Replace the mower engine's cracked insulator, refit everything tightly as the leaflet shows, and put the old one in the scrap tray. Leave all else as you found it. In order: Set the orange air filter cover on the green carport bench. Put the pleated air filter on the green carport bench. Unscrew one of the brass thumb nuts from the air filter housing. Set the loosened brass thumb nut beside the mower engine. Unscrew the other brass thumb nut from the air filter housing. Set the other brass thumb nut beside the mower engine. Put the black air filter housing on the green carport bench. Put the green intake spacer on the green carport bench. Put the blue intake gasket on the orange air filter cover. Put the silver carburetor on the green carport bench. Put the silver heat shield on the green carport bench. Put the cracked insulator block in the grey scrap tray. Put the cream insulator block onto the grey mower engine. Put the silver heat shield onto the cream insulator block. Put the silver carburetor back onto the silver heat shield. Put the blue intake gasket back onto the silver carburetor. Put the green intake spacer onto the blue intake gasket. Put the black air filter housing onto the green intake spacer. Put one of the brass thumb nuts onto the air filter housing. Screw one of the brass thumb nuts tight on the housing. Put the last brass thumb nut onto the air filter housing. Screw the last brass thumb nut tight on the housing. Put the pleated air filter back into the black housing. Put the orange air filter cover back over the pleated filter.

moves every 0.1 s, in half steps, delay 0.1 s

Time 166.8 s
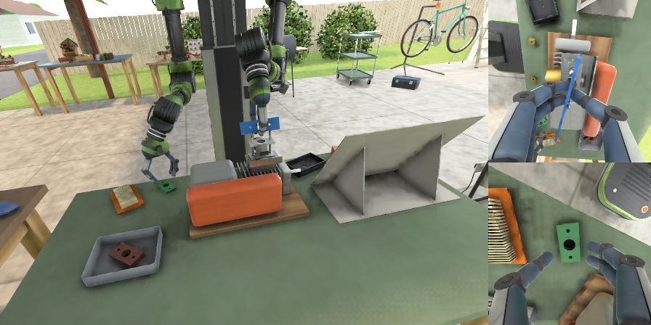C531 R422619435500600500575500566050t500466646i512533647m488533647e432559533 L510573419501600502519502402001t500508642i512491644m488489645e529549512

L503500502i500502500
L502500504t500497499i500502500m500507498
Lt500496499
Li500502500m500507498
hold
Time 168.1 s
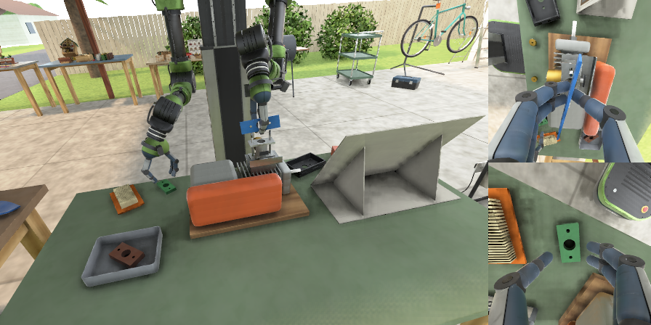C531 R422619435500600500575500566050t500466646i512533647m488533647e432559533 L511571419501600502519502402000t500508643i512492644m488491645e529549511

L500476503i500504499m500505498
L500482503
L500488503
hold
hold
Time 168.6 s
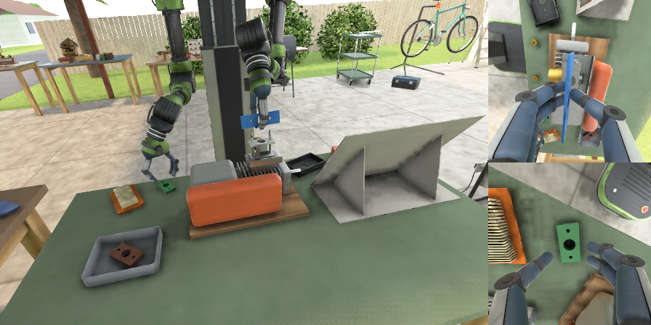C531 R422619435500600500575500566050t500466646i512533647m488533647e432559533 L511567419501600502520502402000t500508643i512492645m488492645e529548510

hold
L500488503
L507476505
L531466515498492499500
L562464526497484500500
L596474538496476499500
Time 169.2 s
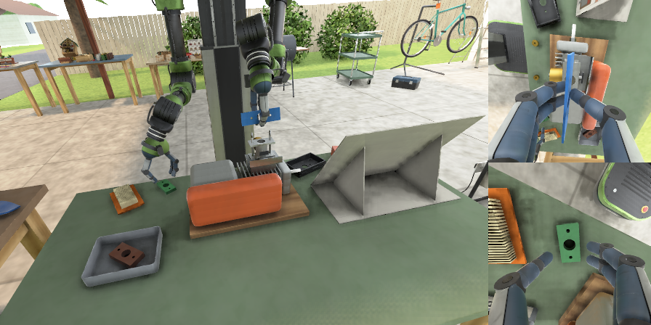C531 R422619435500600500575500566050t500466646i512533647m488533647e432559533 L512565419501600502520502402000t500508643i512492645m488492645e529548509

L619484546496470499500
L631494553496466499500
L636498556497464498500i500505498
L636502556497464498500
L636502556497464498500
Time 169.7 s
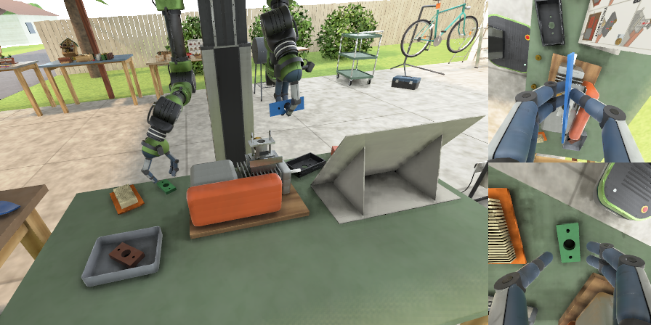C531 R422619435500600500575500566050t500466646i512533647m488533647e432559533 L534561427501600499539499408000t500508643i512492645m488492645e536552517

L635506555495464497500
L636508553496464495500
L636510553496464495500
L635512555496464495500
L635516555496464495500
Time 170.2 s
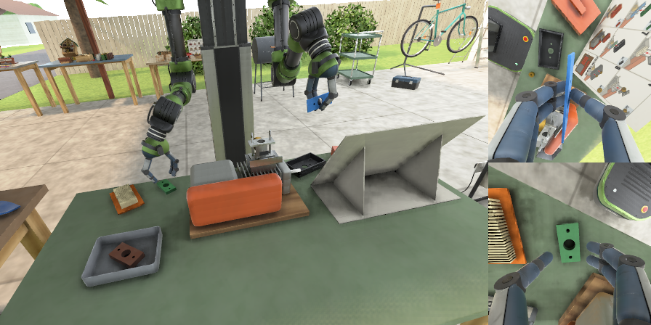C531 R422619435500600500575500566050t500466646i512533647m488533647e432559533 L561563438503600497561495421000t500508643i512492645m488492645e543555526

L635520555496464495500
L635522555496464495500
L633526554496464495500
L631532553498464496500
L630538552498466496500
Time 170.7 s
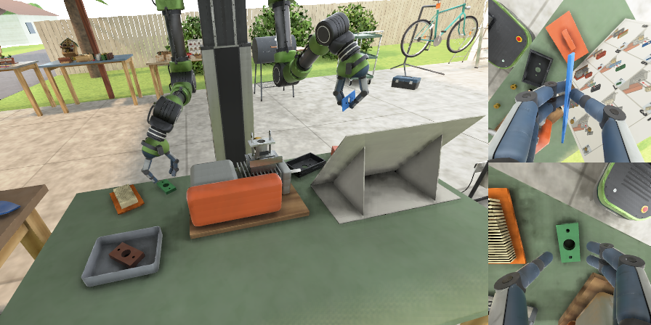C531 R422619435500600500575500566050t500466646i512533647m488533647e432559533 L588567448506600495578492438000t500508643i512492645m488492645e547557532

L630544552498466496500
L627550552497466493500
L623558551497466493500
L619566549497468493500
L613576547499470494500
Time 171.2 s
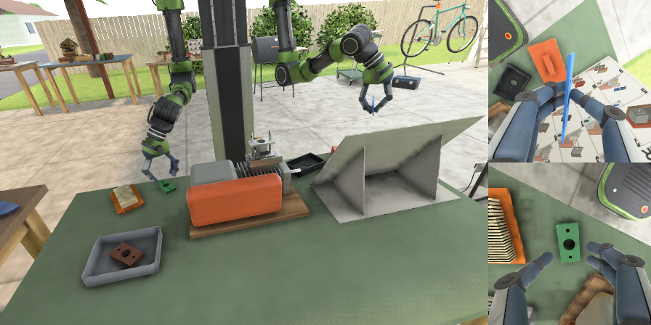C531 R422619435500600500575500566050t500466646i512533647m488533647e432559533 L614576458510599495590489458000t500508643i512492645m488492645e551557535

L607586543499472494500
L597596539499474494500i500506497m500504499
L588606535499476494500
L574618530499480494500
L559626524498484496500
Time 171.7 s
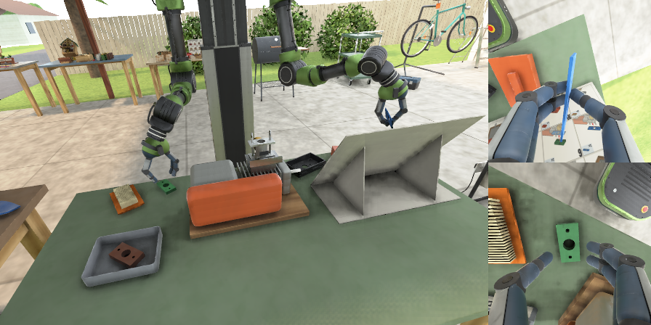C531 R422619435500600500575500566050t500466646i512533647m488533647e432559533 L635593466513599497596487477000t500508643i512493645m488492645e555556535

L542632517498488496500
L528630512500492497500
L514614508
L505592503
L500564503
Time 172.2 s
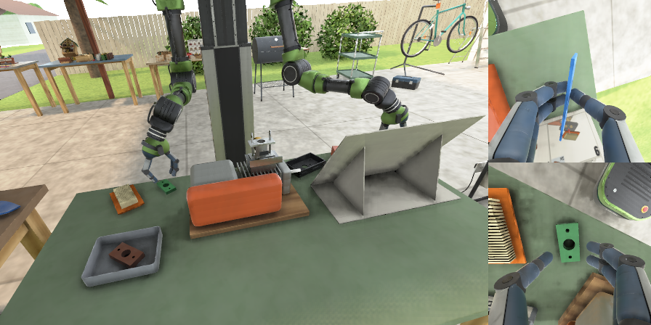C531 R422619435500600500575500566050t500466646i512533647m488533647e432559533 L645619470515599498598485485000t500508643i512493644m488491646e558556534

L499540502498500499500i500505498m500506498
L499524502
L499518502
hold
hold
